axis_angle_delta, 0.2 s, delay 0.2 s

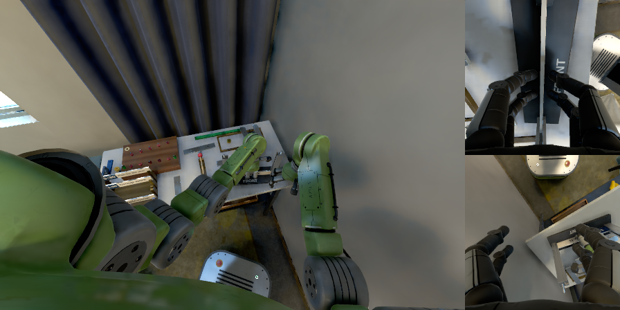R 444 -93 232, 0 0 -100, 0 100 0, 104, tips 18 -60 147, 18 60 146, -18 60 146, -18 -60 146. L 551 74 48, 2 1 -100, -93 -37 -2, 15, tips 18 16 146, 18 -16 146, -18 -15 146, -18 15 146. Base. Camera 100 21 898, 52 17 -84, 31 -95 0

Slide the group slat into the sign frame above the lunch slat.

right position: 0.0 0.0 0.0; gripper: 10.4; thumb: 0.0 0.0 0.0; index: 0.0 0.0 0.0; middle: 0.0 0.0 0.0; ring: 0.0 0.0 0.0
left position: 0.5 0.2 3.3; gripper: 1.6; thumb: 0.0 -0.1 0.0; index: 0.0 0.0 0.0; middle: 0.0 0.0 0.0; ring: 0.0 0.0 0.0
base: 0.0 0.0 0.0
